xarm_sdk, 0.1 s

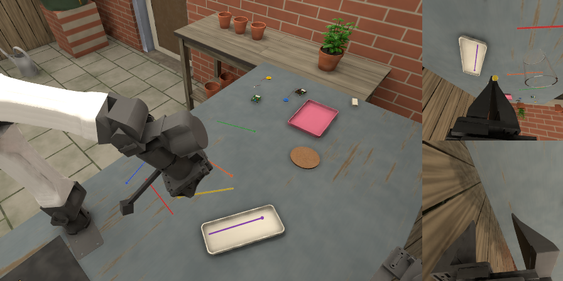R 398 -296 940, -1 1 -100, 1 100 1, 75. L 303 110 944, 46 -17 -87, 29 96 -3, 2. Camera 155 -178 1452, 42 55 -72, 78 -63 -3
right.set_servo_cartesian([398.0, -295.7, 940.1, 179.6, -0.8, 179.2])
right.set_gripper_position(850)
left.set_servo_cartesian([302.9, 110.0, 944.0, -178.2, 29.4, 164.0])
left.set_gripper_position(28)

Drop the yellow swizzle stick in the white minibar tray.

left.set_servo_cartesian([316.4, 71.3, 917.1, -178.6, 34.7, 161.7])
left.set_gripper_position(0)
